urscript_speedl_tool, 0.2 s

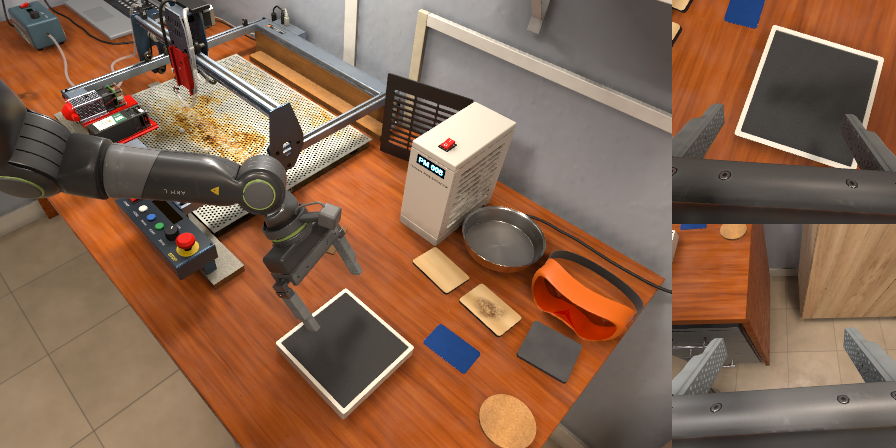R 36 475 -141, 54 68 50, 71 -5 -70, 110. L 7 621 433, 48 83 -27, -55 4 -84, 110. Camera 704, 1 73 68, 100 -2 0

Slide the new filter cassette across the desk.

speedl(in_tool([0.000, 0.000, 0.000, 0.00, 0.00, 0.00]), a=5) # right
rq_move(0) # right
speedl(in_tool([0.121, 0.081, 0.092, -0.19, -0.23, 0.09]), a=5) # left
rq_move(0) # left
